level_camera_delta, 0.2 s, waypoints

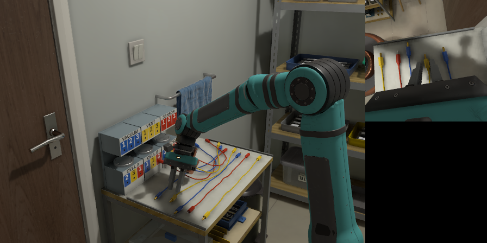R -47 723 1116, -25 86 -45, -88 0 48, 20. Base. Camera 769, -1 39 92, 100 2 0

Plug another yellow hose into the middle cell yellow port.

R500512498500496499500 B500500500
